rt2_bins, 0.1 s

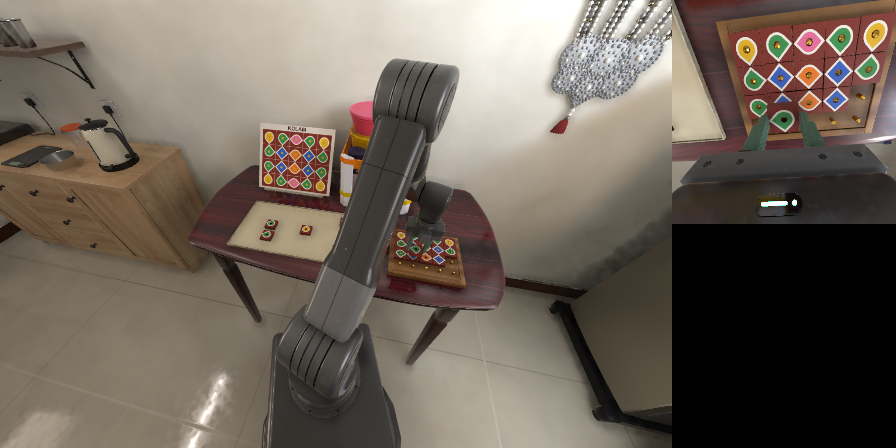R 401 -347 84, 0 1 -100, -34 -94 -1, 43. Base. Camera -88 -11 733, 70 -8 -71, -11 -99 0

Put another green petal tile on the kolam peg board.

0 122 106 124 128 128 128 176 128 128 128
